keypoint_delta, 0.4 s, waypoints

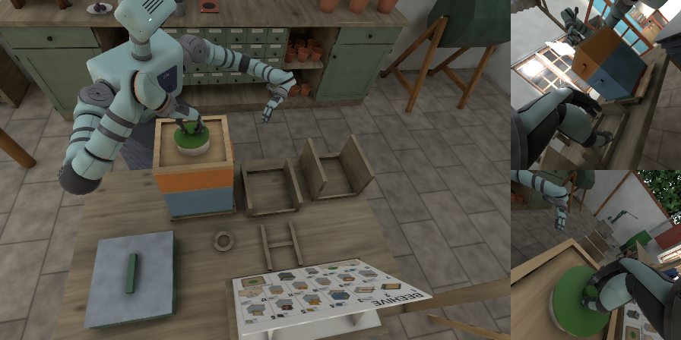R -149 578 532, -1 100 1, 99 0 16, 17, tips 13 23 104, 20 52 105, 5 52 104. L 118 810 841, -20 88 -44, 37 48 80, 37, tips 12 -14 104, 20 -64 105, 5 -64 105. Base. Camera 985, 7 82 57, 100 -8 0

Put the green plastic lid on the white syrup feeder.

R501501499515499502485499497t503514496i499494498m499495499 L500500499501501500501501500t500500500i500501500m500500500 B500500500
